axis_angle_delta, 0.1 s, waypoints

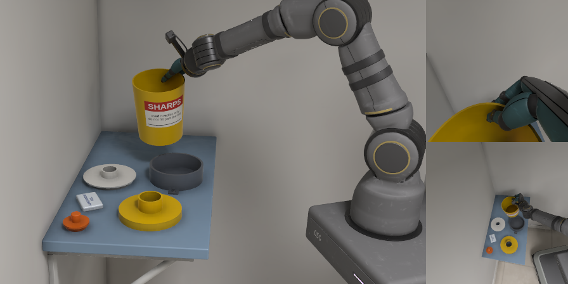R 367 -509 216, 59 -52 -62, -67 -74 -1, 0, tips 11 34 104, 18 40 105, 4 45 105. Base. Camera 748 865 652, -32 -86 -39, -94 33 4

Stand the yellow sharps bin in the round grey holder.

position: 1.1 2.1 0.2; rotation: 0.10 0.02 1.00 9.4; thumb: 1.2 4.4 -3.7; index: -0.5 -3.2 -2.5; middle: 0.1 -2.0 -1.4
base: 0.0 0.0 0.0
